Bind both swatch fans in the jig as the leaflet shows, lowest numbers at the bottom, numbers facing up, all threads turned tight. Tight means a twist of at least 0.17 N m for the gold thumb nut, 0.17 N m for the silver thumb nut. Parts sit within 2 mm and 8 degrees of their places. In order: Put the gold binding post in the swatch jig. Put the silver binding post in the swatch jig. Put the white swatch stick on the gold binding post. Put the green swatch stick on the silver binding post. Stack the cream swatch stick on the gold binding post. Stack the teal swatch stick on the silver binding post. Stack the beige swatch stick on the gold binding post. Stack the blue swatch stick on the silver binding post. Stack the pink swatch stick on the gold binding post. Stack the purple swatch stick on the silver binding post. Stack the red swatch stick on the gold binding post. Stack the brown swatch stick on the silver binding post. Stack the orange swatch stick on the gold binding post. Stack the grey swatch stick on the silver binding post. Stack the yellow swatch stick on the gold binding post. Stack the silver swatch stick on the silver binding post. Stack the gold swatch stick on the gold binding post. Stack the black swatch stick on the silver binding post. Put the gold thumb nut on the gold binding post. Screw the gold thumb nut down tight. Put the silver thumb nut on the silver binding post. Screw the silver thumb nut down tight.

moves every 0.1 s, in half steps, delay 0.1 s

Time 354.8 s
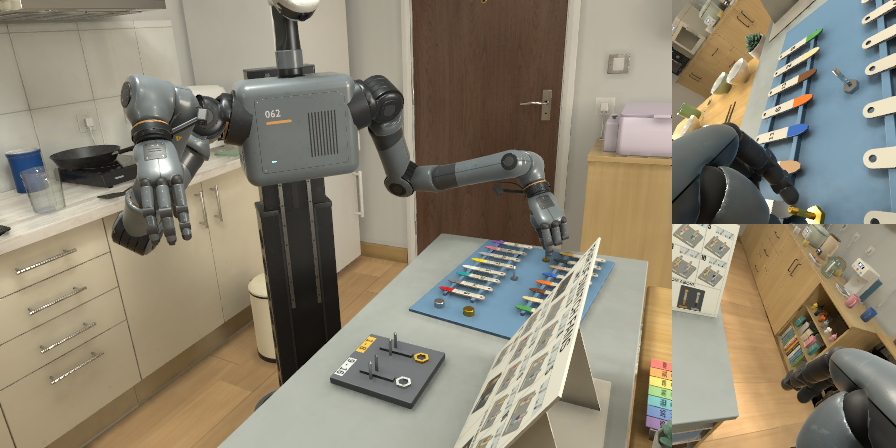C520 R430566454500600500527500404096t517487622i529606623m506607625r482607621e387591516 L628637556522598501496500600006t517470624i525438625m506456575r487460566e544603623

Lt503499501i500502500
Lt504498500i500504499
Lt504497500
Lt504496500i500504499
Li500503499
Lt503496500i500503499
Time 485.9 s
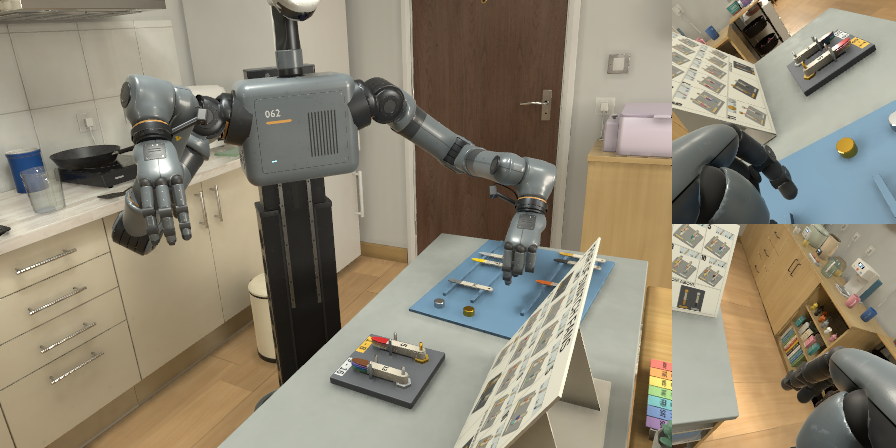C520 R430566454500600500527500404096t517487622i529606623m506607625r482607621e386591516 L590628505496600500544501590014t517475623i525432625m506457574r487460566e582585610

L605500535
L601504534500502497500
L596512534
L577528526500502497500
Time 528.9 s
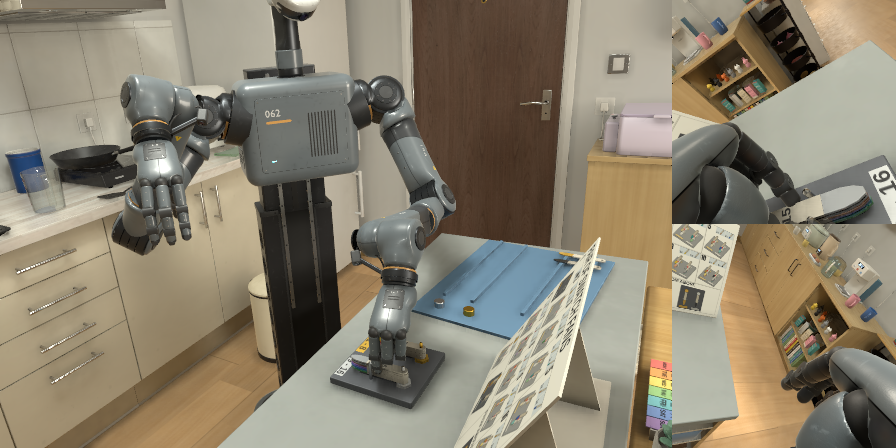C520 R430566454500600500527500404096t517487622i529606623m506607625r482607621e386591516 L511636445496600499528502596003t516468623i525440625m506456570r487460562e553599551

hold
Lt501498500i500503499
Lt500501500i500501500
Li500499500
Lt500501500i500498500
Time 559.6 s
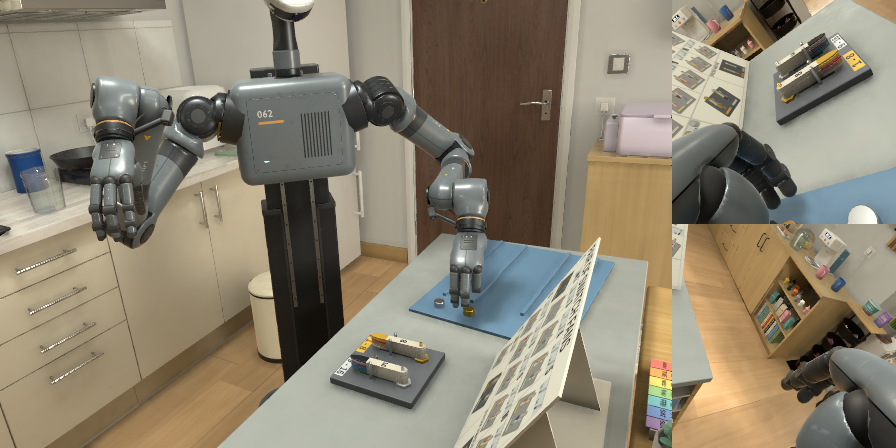C520 R406566463500600500510500400096t517487622i529606623m506607625r482607621e377592530 L557636499500600500529500596030t517477623i526430625m506430624r487460567e579584610

R497500501500502500500 L528500528501490498500 B500500476
R497500501 L527500529500490500500 B500500476
L528500529500490500500 B501500476
L528500528500490500500 B501500477
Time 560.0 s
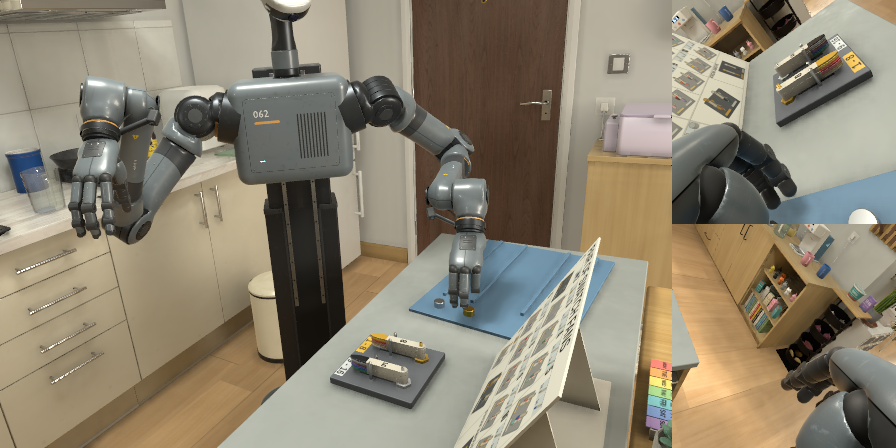C520 R397566468500600500502500400096t517487622i529606623m506607625r482607621e372592538 L557636498500600500529501596030t517477623i526430625m506430624r487460567e578581609

L529500528500492500500 B500500477
R503500499 L528502529500492500500 B500500478
L528500530501492498500 B500500479
R503500497500498500500 L528500527501492498500 B500500481
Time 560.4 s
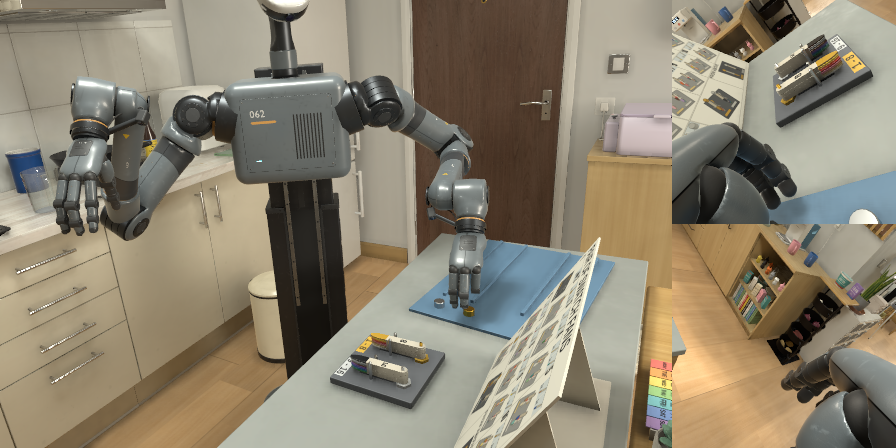C520 R389566473500600500495500400096t517487622i529606623m506607625r482607621e369592544 L557636498500600500529501596030t517477623i526430625m506430624r487460567e578577609

R504500495 L524500525502492501500 B500500482
R506500496 L524500522502492501500 B500500483
R505500498 L524500522500492500500 B500500484
R505498498500498500500 L520502520500492500500 B500500487
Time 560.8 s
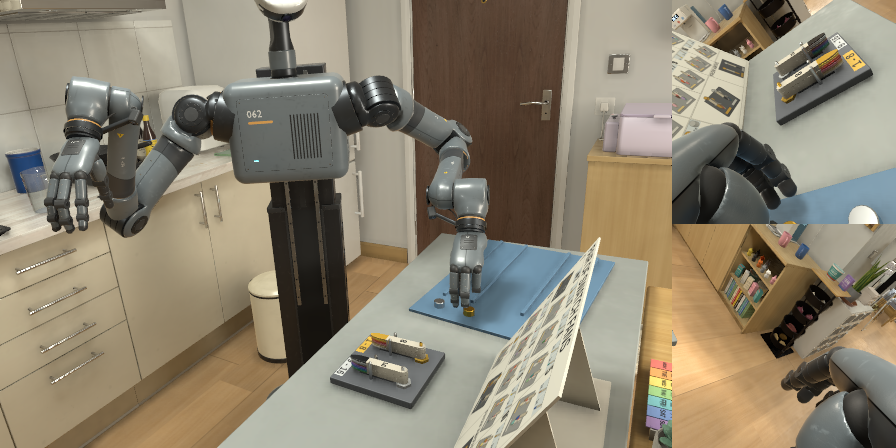C520 R384566477500600500491500400096t517487622i529606623m506607625r482607621e367592549 L558636499500600500529500596030t517477623i526430625m506430624r487460567e577574609

R506498496 L519500519500494500500 B500500489
R508500494500498500500 L518500517500496500500 B500500491
R509500492500498500500 L514500515500496500500 B500500493
R509500492500498500500 L511500512500496500500 B500500496
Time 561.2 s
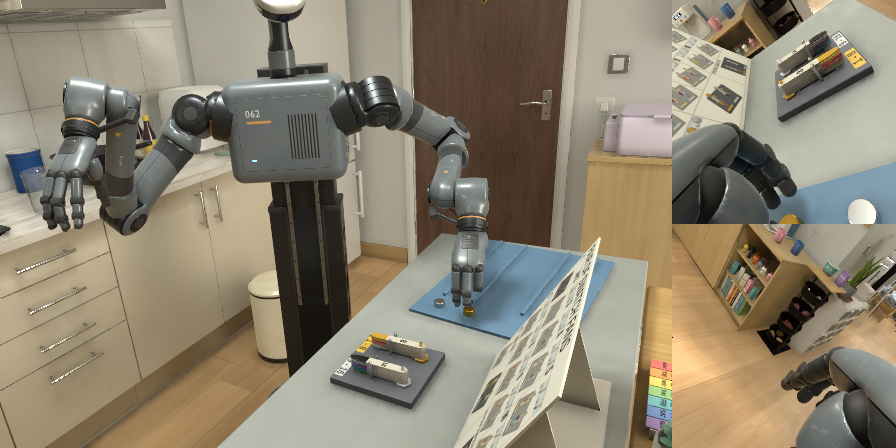C520 R382566479500600500489500401096t517487622i529606623m506607625r482607621e366591552 L559636500500600500527500596030t517477623i526430625m506430624r487460567e576572610

R508500494500498500500 L510500509500496500500
R508500494500498500500 L508500507
R506500495 L505500506
R503500497 L503500503
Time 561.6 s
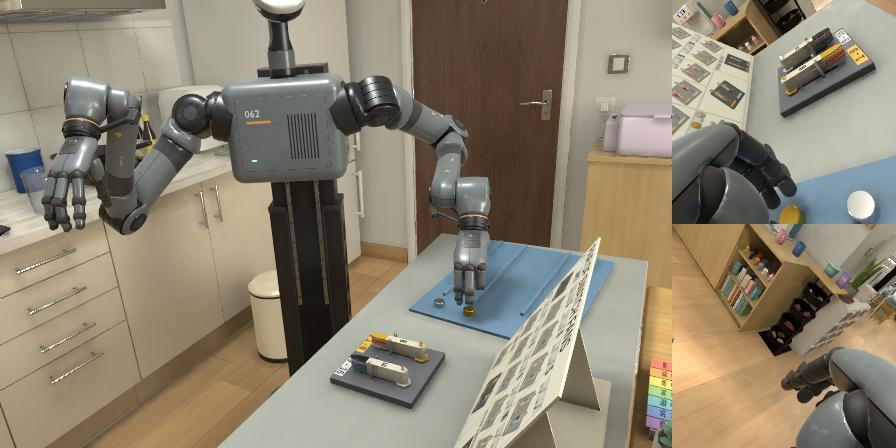C520 R383566478500600500490500401096t517487622i529606623m506607625r482607621e365591552 L560636501500600500526500597030t517477623i526430625m506430624r487460567e575571611

hold
hold
L504514487
L508526475
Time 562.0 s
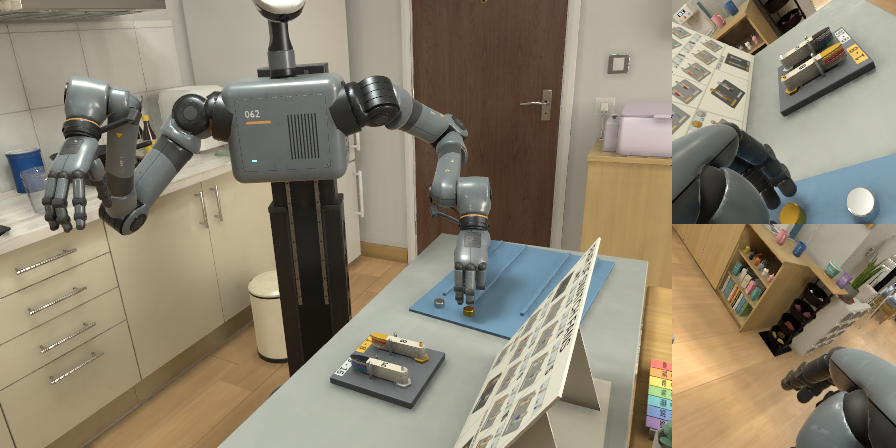C520 R383566478500600500490500401096t517487622i529606623m506607625r482607621e365591551 L560636501500600500526500597030t517477623i526430625m506430624r487460567e575571612

L506532481
L502528492
L500516500
hold
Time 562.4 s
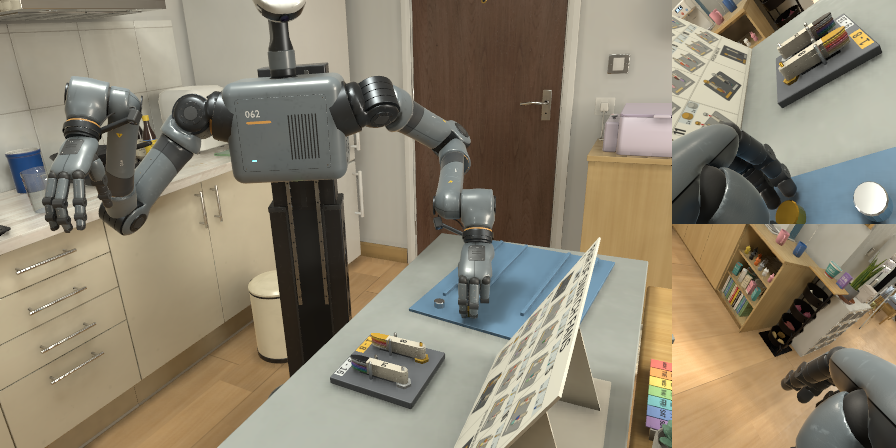C520 R383566477500600500490500401096t517487622i529606623m506607625r482607621e365591551 L562642498500600500526500597030t517477623i526430625m506430624r487460567e575574608

hold
hold
R500500500 L499500497t500498500i500503500m500502500
Lt500495500i500505500m500505500
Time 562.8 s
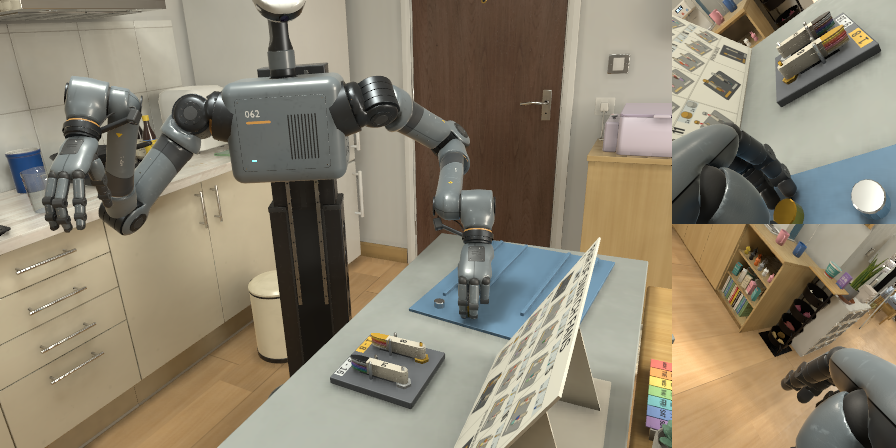C520 R383566478500600500490500401096t517487622i529606623m506607625r482607621e366591551 L562642498500600500526500597030t517477623i526430625m506430624r487460567e575575608

hold
Lt500496500i500505500m500505500
Lt500497500i500504500m500505500
Lt500497500
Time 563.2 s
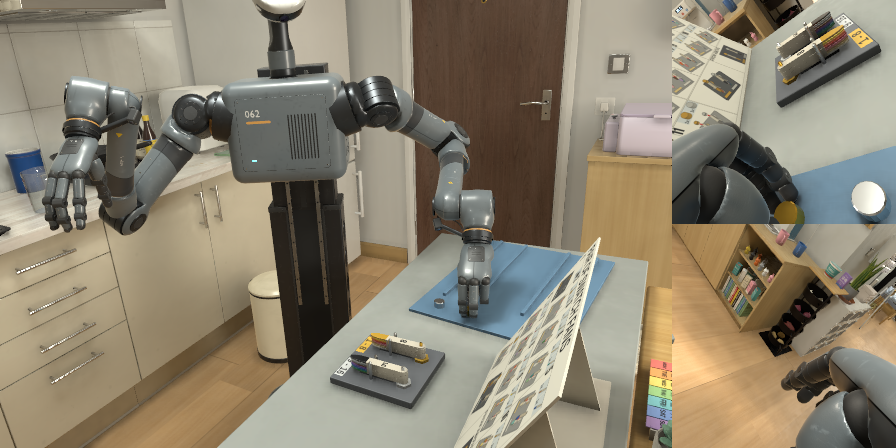C520 R383566478500600500490500401096t517487622i529606623m506607625r482607621e365591551 L561642498500600500526500597020t517472623i525436625m506435625r487460567e575575607

Lt501495499i500503499m500502499
L501500503t502481494i499509497m500508496r500500497
Lt504470488i499515495m500513494
L500498500t503474490i499513496m500512495r500500497
